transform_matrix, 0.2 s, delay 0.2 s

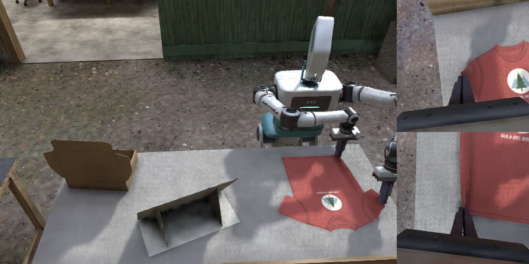R 317 141 829, 2 3 -100, 1 -100 -3, 3. L 636 221 856, 29 -2 -96, 0 -100 3, 3. Base. Camera 1473 -596 2045, -75 0 -66, 2 100 -2
right matrix: 1.000 0.007 0.022 0.317 0.006 -1.000 0.029 0.141 0.022 -0.029 -0.999 0.829; gripper: 0.003
left matrix: 0.957 -0.001 0.289 0.636 0.006 -1.000 -0.025 0.221 0.288 0.025 -0.957 0.856; gripper: 0.003
base: 0.000 0.000 0.000

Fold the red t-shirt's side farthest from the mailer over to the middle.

right matrix: 0.999 0.016 0.030 0.317 0.013 -0.997 0.079 0.133 0.032 -0.079 -0.996 0.838; gripper: 0.004
left matrix: 0.958 -0.002 0.288 0.636 0.005 -1.000 -0.025 0.201 0.288 0.025 -0.957 0.882
